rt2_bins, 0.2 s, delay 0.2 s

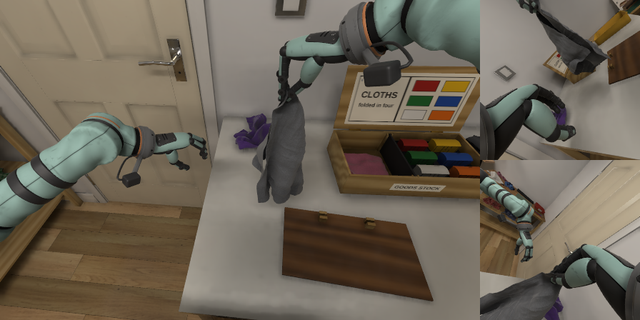R 489 -35 371, 14 21 -97, 54 80 26, 0, tips 13 35 105, 19 40 105, 4 37 105. L 513 154 172, 20 -28 -94, -56 76 -34, 35, tips 12 -15 104, 18 -63 106, 3 -63 106. Base. Head 5 38. Camera 158 8 564, 68 7 -73, 9 -100 -1

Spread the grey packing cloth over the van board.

0 128 128 128 128 128 127 254 128 128 128 128 128 128 128 128 128 128 128 128 128 128 128 144 128 128 128 128 128 128 128 128 128 128 128 128 128 128
